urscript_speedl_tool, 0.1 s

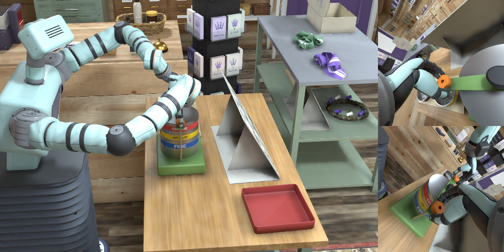R -40 840 1463, 0 100 0, -16 0 99, 36, tips 13 15 104, 18 63 105, 3 64 105. L -53 840 1660, 1 100 0, -76 1 -65, 36, tips 12 -15 104, 18 -64 106, 3 -64 105. Base. Camera 1847, 0 51 86, 100 1 0

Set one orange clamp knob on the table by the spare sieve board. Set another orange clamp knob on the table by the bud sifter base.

speedl(in_tool([-0.002, -0.001, 0.009, -0.01, -0.01, 1.92]), a=5) # right
rq_move(133) # right
set_thumb([-0.016, -0.024, 0.000]) # right
set_index([-0.009, 0.023, 0.000]) # right
set_middle([-0.001, 0.027, 0.001]) # right
speedl(in_tool([0.000, 0.004, 0.006, 0.00, -0.08, 1.92]), a=5) # left
rq_move(133) # left
set_thumb([0.007, 0.020, 0.000]) # left
set_index([0.001, -0.011, 0.000]) # left
set_middle([0.009, -0.024, 0.001]) # left
set_base([0.000, 0.000, 0.00])
